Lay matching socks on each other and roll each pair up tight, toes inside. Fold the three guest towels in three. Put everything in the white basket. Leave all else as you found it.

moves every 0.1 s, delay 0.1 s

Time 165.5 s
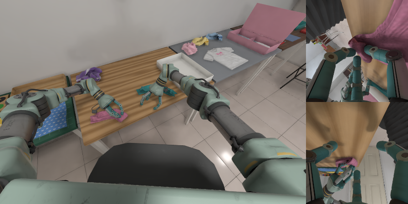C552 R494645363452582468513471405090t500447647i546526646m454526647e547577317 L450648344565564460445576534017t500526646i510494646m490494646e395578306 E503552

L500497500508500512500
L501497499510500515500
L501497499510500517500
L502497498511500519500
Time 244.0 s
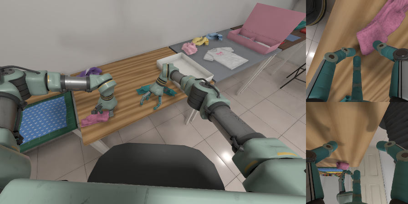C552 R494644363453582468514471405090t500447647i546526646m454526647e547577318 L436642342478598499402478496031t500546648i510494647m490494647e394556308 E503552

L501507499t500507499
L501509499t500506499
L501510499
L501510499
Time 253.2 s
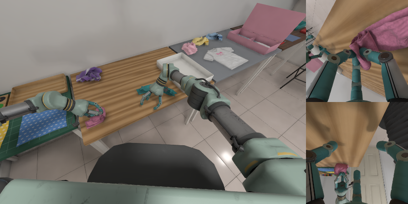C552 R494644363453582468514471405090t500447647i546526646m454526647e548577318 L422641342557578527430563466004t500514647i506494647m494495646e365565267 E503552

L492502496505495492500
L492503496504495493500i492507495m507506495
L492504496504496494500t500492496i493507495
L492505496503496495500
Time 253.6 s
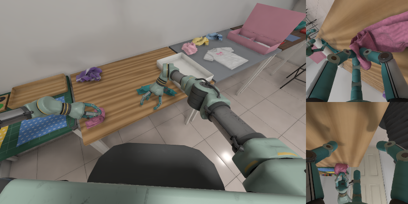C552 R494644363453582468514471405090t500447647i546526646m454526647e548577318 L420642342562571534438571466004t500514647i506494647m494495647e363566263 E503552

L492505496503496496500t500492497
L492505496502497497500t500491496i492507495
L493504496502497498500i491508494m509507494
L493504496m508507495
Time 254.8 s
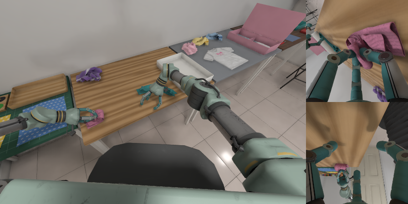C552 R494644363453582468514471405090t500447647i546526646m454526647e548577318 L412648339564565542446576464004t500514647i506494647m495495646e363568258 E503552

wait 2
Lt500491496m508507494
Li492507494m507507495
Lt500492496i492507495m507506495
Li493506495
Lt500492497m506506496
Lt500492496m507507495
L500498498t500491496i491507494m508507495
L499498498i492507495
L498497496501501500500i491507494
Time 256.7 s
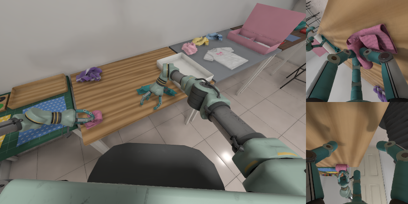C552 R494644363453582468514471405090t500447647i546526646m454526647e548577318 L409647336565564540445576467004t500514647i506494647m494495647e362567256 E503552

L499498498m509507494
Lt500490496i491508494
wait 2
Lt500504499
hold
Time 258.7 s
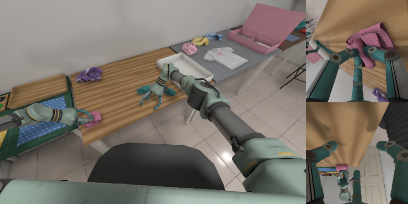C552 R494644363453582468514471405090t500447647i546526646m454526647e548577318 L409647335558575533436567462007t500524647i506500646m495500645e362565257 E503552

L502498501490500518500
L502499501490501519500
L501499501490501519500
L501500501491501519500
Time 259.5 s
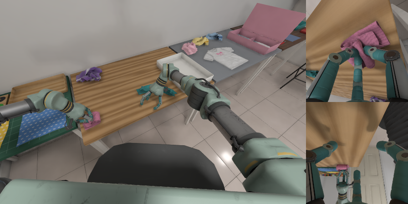C552 R494644363453582468514471405090t500447647i546526646m454526647e548577318 L409648335525596514417529453007t500524647i506500645m495500645e365563268 E503552

L503500501490501519500e517500535
L503500501490501519500
L504501501490501519500
L504502501491501518500
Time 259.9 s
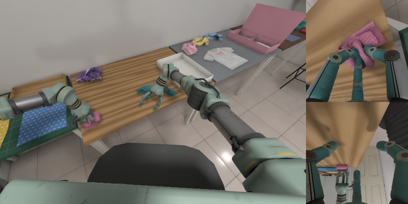C552 R494644363453582468514471405090t500447647i546526646m454526647e548577318 L409649336506600503413507452008t500524647i506500645m495500645e369564277 E503552

L504502501491501518500
L503503500491500517500
L503503501492500516500
L503503500493500514500
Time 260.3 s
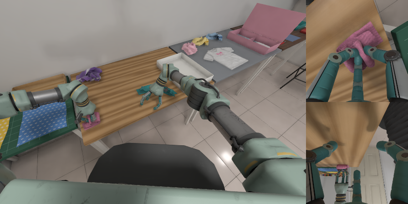C552 R494644363452582468513471405090t500447647i546526646m454526647e547577318 L408650338488599493412486454008t500524647i506501646m494500645e374564290 E503552

L503502500495500511500
hold
L501500499498500504500
hold
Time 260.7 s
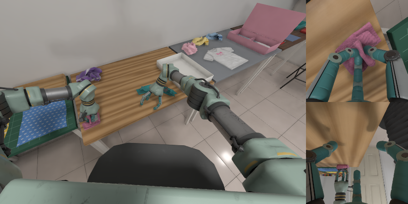C552 R494644363452582468513471405090t500447647i546526646m454526647e547577318 L409651338477597488414474455008t500524647i506501645m494500645e379564297 E503552

hold
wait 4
L501500499
hold
hold
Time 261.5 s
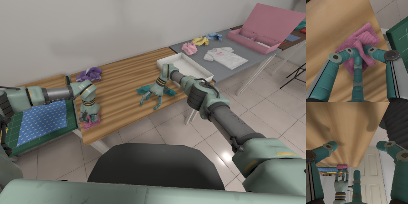C552 R494644363452582468513471405090t500447647i546526646m454526647e547577318 L409651338476596487415473456008t500524647i506501645m494500645e380564298 E503552

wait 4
Lt500504500
Lt500507500
Lt500511502
Lt500511502
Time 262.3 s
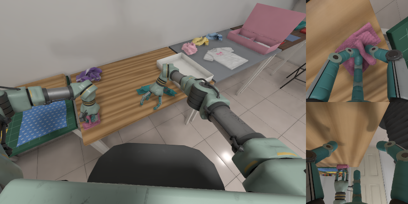C552 R494644363452582468513471405090t500447647i546526646m454526647e547577318 L409652338476596487415473456011t500529647i506501645m494501645e380565298 E503552

Lt500511501
Lt500511501
Lt500511501
Lt500511500
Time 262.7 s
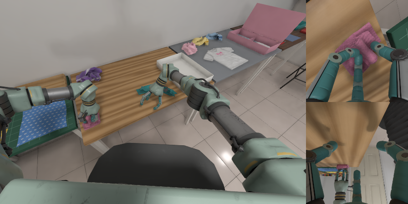C552 R494644363452582468513471405090t500447647i546526646m454526647e547577318 L409652338476596487415473456020t500542649i506501645m494501645e380565298 E503552

Lt500512500
Lt500512499
Lt500512499
Lt500511499
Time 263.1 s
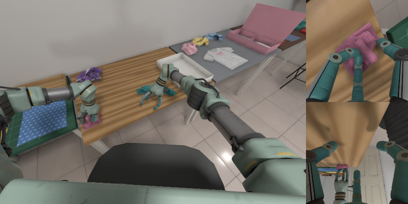C552 R494644363452582468513471405090t500447647i546526646m454526647e547577318 L409652338476596487415473456030t500557649i506501645m494501645e380565298 E503552

Lt500508499
Lt500506499
Lt500505499
L500499498501500499500t500504500
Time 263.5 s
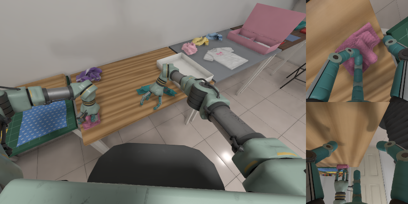C552 R494644363452582468513471405090t500447647i546526646m454526647e547577318 L409652338476596487415473456036t500567648i506501645m494501645e380565298 E503552

L499498496501500498500
L498498493502499497500t500503500
L498498491503499496500t500503500
L498499490503499495500t500504500
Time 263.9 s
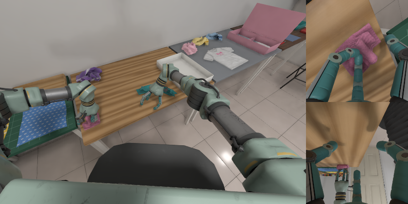C552 R494644363452582468513471405090t500447647i546526646m454526647e547577318 L408651337478597488414475455039t500571648i506501645m494501645e379564296 E503552

L498499489504499494500
L497499488503499493500t500504499
L497499488504499493500t500504499
L497499488504499493500t500504499
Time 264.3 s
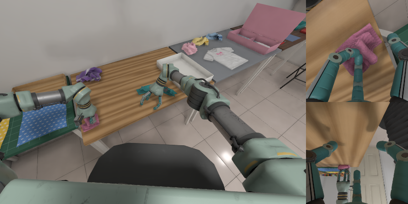C552 R494644363452582468513471405090t500447647i546526646m454526647e547577318 L407652334484598492413482453042t500575648i506501645m494501645e375564291 E503552

L497499488504498493500
L497499488504498493500t500503500
L497499488504498493500
L497499487504499493500t500503499
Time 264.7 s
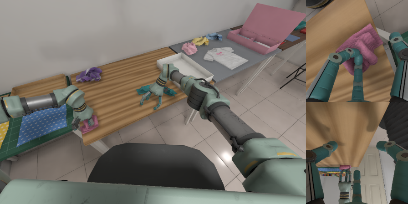C552 R494644363452582468513471405090t500447647i546526646m454526647e547577318 L407652331492600496413491451045t500579647i506501645m494501645e370564285 E503552

L497499487504499493500t500504498
L496499487505499492500t500504499
L496499487505498491500
L496499486505498491500
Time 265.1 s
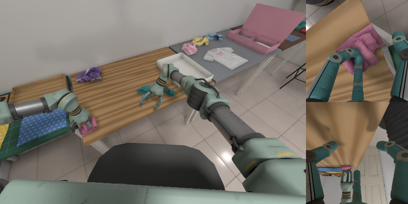C552 R494644363452582468513471405090t500447647i546526646m454526647e547577318 L406652328500600500413500450048t500584646i506501645m494501645e366564278 E503552

L497499486505498491500
L497499488505499491500
L497499488505499491500
L497499490506499491500
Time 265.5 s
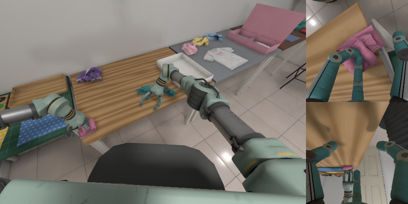C552 R494644363452582468513471405090t500447647i546526646m454526647e547577318 L405652324509599506415511449048t500584646i506501645m494501645e363562270 E503552

L497499491507499490500
L497499492507499489500
L498500493507500488500
L498500494507500489500
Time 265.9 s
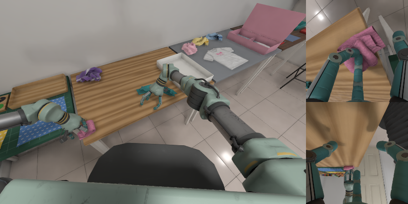C552 R494644363452582468513471405090t500447647i546526646m454526647e547577318 L404652322520597512417524449048t500584646i506501645m494501645e360560263 E503552

L498500495507500490500
L499500496506500491500
L499499497505500493500
L500499498503500495500
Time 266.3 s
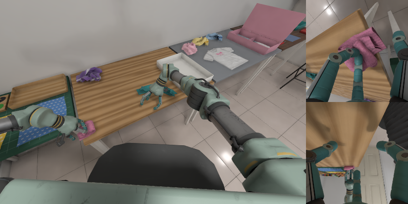C552 R494644363452582468513471405090t500447647i546526646m454526647e547577318 L403652321531593519420536451048t500584646i506501645m494501645e358558257 E503552

hold
L501499499
hold
hold
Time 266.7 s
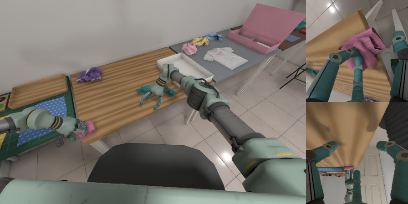C552 R494644363452582468513471405090t500447647i546526646m454526647e547577318 L403652321534592521422540452048t500584646i506501645m494501645e358558256 E503552

hold
Lt500491501i503494502m497494502
L501498499500500501500t500485501
Lt500485500i502495501
L501498499499500501500t500485500
L502499499499500501500t500486499i501499500
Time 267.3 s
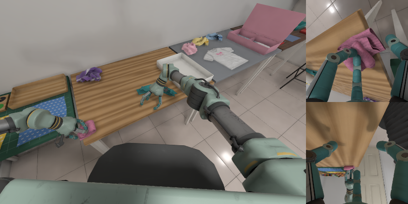C552 R494644363452582468513471405090t500447647i546526646m454526647e547577318 L403652321533592520421539452041t500569647i507496646m493496646e358558256 E503552

L502499499t500487500
L501499499500500501500t500490500
L501499499500500501500t500493500
L500499499500500502500t500494500
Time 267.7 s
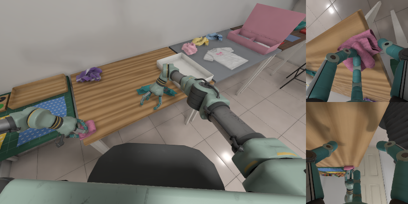C552 R494644363452582468513471405090t500447647i546526646m454526647e547577318 L403652321532593520421538452032t500554647i507496646m493496646e358558256 E503552

L500499499499500502500t500495500
L501499499499500502500t500495500
L501499499499500502500t500495500
L501499499499500502500t500495500
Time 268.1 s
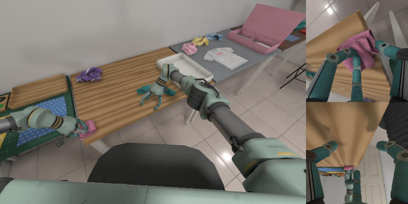C552 R494644363452582468513471405090t500447647i546526646m454526647e547577318 L403652321531593519420536451028t500548647i507495646m493495646e358558257 E503552

L501499499498500503500t500495500
L501499499498500503500t500495500
L501499499498500503500t500495500
L500499499498500503500t500495500
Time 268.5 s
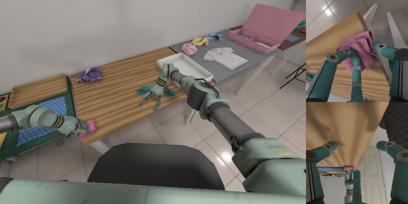C552 R494644363452582468512471405090t500447647i546526646m454526647e547577318 L403652321528594517419533451025t500542647i508495646m493495646e358558257 E503552

L500499499498500503500t500495500
L501499499498500503500t500495500
L501499499498500503500t500495500
L501499499499500503500t500495500
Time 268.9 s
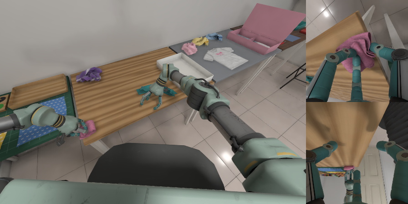C552 R494644363452582468513471405090t500447647i546526646m454526647e547577318 L403652320525596515419530450021t500537647i508495646m493495646e359559258 E503552

L501499499499500503500t500495500
L501499499499500503500t500495500
Lt500495500
L501499499499500502500t500494500
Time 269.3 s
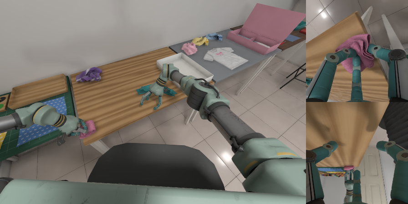C552 R494644363452582468513471405090t500447647i546526646m454526647e547577318 L403652320522596514418526450017t500531647i508495646m492494647e359559259 E503552

Lt500494500
Lt500494500
Lt500494500
Lt500494499
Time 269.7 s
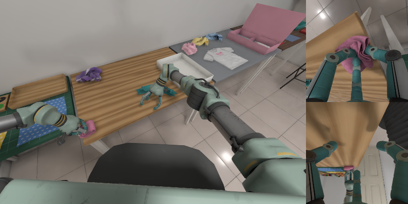C552 R494644363452582468513471405090t500447647i546526646m454526647e547577318 L403652320521597513417525449013t500525647i508495646m492494647e359559260 E503552

L501499499500500499500t500494499
L501499499501500498500t500494499
Lt500494500
L500499499502500497500
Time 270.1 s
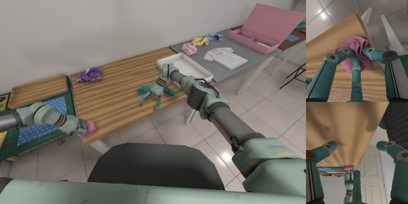C552 R494644363452582468513471405090t500447647i546526646m454526647e547577318 L403652320522597514418526450011t500520647i508494646m492494647e359559260 E503552

L500499499503500497500t500494500
L500499499503500495500t500495498i497504498m504504498
L500500499504500495500t500491496i491507495m510508495
L501500498504500493500t500487493i485511490m515511490
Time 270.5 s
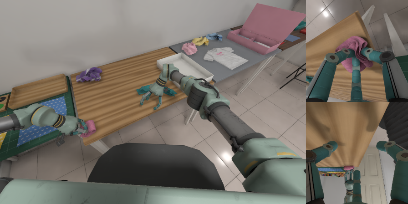C552 R494644363452582468513471405090t500447647i546526646m454526647e547577318 L403652320526595516419531450009t500517648i508494647m493494647e359559258 E503552

L500500498504500493500t500486493i485511490m515511490
L500500498505500492500
L500499498505500492500
L500500498505500492500
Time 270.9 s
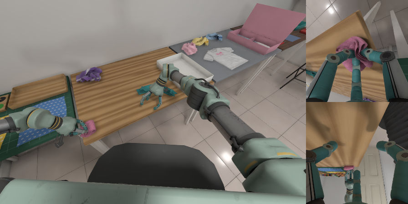C552 R494644363452582468513471405090t500447647i546526646m454526647e547577318 L403652320533592520421539452005t500516647i506495646m495495646e358558256 E503552

L500500499505500493500
L500500499505500493500
L500499499504500494500
L500499499
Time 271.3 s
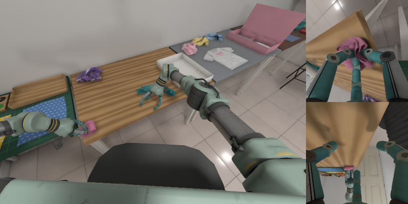C552 R494644363452582468513471405090t500447647i546526646m454526647e547577318 L403652320541588525425547454005t500516647i506495646m495495646e358557254 E503552

hold
L501499499501500499500
hold
hold
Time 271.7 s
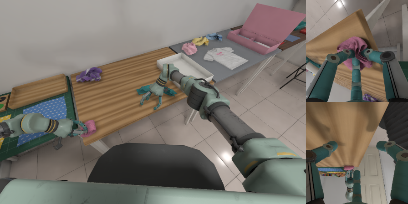C552 R494644363452582468512471405090t500447647i546526646m454526647e547577318 L402652320543586526426550455005t500516647i506495646m495495646e357557253 E503552

hold
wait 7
R503491497501500500500 L502495499
R505483496502499499500 L502491499500500501500
R508472495503499498500 L502484500499500502500
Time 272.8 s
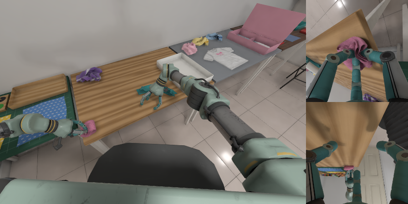C552 R494644363452582468513471405090t500447647i546526646m454526647e547577318 L402652320543586526426551455005t500516647i506495646m495495646e357557253 E503552

R511465494503498498500 L502480499
R514460493504498497500 L501476499498499503500
R517459491504498497500 L501474499498499503500
R519461490505498496500 L501474500498499503500
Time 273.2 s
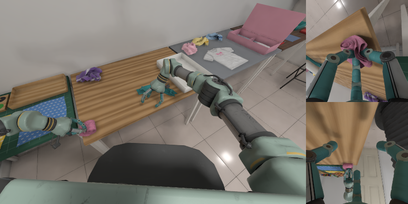C552 R497635362455584470513474405090t500447647i546526646m454526647e559573319 L403647320542587525425549454005t500516647i506495646m495495646e357555251 E503552

R520467489504499496500 L502475499498500503500
R522472488504499496500 L502476500498500503500
R523476487503500496500 L502477500498500504500
R525477486502501496500 L503478500498499504500
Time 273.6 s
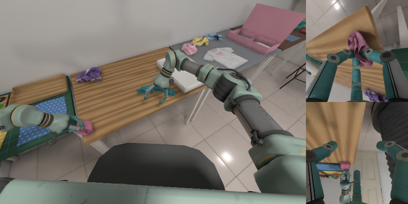C552 R502625360459587474514478403090t500447647i546526646m454526647e571567320 L403640320538589524424545453005t500516647i506495646m495495646e356552249 E503552

R526478485502502495500 L504478500498499504500
R528479484502502495500 L504479499498499503500
R529480482502501495500 L504479500498499503500
R531481480502501495500 L503480500498499503500
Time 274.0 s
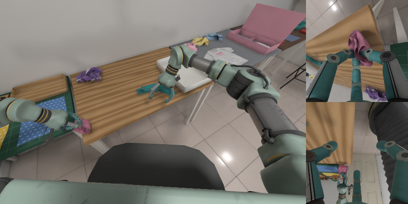C552 R510618356463590477511480403090t500447647i546526646m454526647e581563318 L403634320535591522423541451005t500516647i506495646m495495646e356551249 E503552

R532481479502501495500 L504480500498499504500
R533483478502502495500 L504480500498499504500
R534484477502502495500 L505481500498499504500
R536485476503502495500 L506481501497499504500
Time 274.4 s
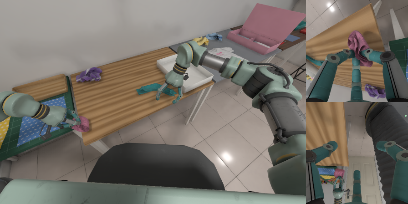C552 R519613350468592480509482402090t500447647i546526646m454526647e591559315 L404628321531593520422537450005t500516647i506495646m495495646e356550249 E503552

R538485474503501495500 L506482501
R540486472502501495500 L507482501498500503500
R541487471502501495500 L507483501498499503500
R542488470502501495500 L507484501498499504500
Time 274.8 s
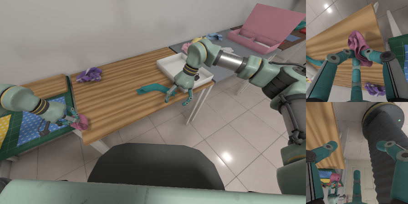C552 R531609343472595483506484401090t500447647i546526646m454526647e603555309 L405623321527594518421533448005t500516647i506495646m495495646e356550250 E503552

R543489469502501495500 L507485501498499504500
R545490468502501495500 L507486501497499504500
R546491466502502495500 L508487501497499504500
R548493465502502495500 L508487501
